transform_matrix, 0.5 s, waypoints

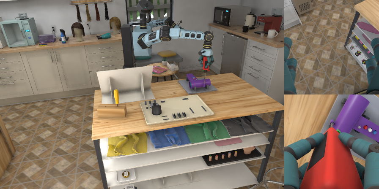R 556 -450 227, 1 -1 -100, -67 74 -1, 19, tips 18 -17 130, 19 17 130, -19 18 130, -19 -17 130. L 464 276 315, 75 -25 -61, -32 -95 0, 112, tips 19 66 131, 19 -66 131, -19 -66 131, -19 66 131. Base. Camera 222 -2000 793, -10 88 -46, 99 8 -6
right matrix: -0.740 -0.672 0.006 0.556 -0.672 0.740 -0.005 -0.450 -0.001 -0.008 -1.000 0.227; gripper: 0.019; thumb: 0.018 -0.017 0.130; index: 0.019 0.017 0.130; middle: -0.019 0.018 0.130; ring: -0.019 -0.017 0.130
left matrix: 0.576 -0.316 0.754 0.464 -0.192 -0.949 -0.251 0.276 0.794 0.000 -0.607 0.315; gripper: 0.112; thumb: 0.019 0.066 0.131; index: 0.019 -0.066 0.131; middle: -0.019 -0.066 0.131; ring: -0.019 0.066 0.131
base: 0.000 0.000 0.000

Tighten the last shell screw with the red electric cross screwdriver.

right matrix: -0.746 -0.666 0.007 0.554 -0.666 0.746 -0.012 -0.452 0.003 -0.014 -1.000 0.236; gripper: 0.003; thumb: 0.017 0.008 0.119; index: 0.022 -0.022 0.105; middle: -0.016 -0.022 0.103; ring: -0.016 0.024 0.100
left matrix: 0.576 -0.316 0.754 0.463 -0.191 -0.949 -0.252 0.276 0.795 0.001 -0.607 0.315
